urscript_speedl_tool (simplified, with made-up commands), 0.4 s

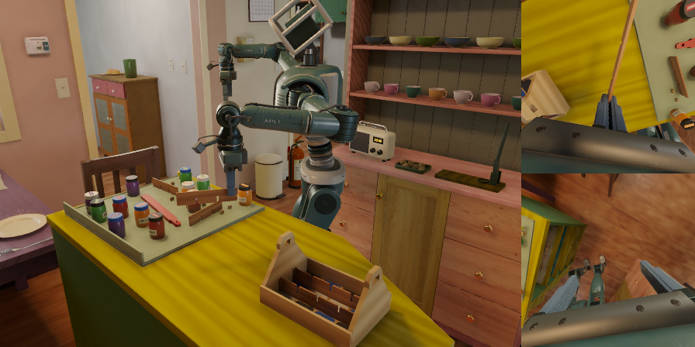R -159 322 1946, 0 100 0, 10 0 100, 110. L -86 425 1030, -1 100 0, -21 0 98, 2. Base. Camera 624, 0 34 94, 100 1 0

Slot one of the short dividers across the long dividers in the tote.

right: speedl(in_tool([0.000, 0.000, 0.000, 0.00, 0.00, 0.00]), a=5)
right: rq_move(0)
left: speedl(in_tool([-0.153, -0.172, -0.029, 0.00, 0.00, -0.46]), a=5)
left: rq_move(255)
set_base([0.000, 0.000, 0.000])
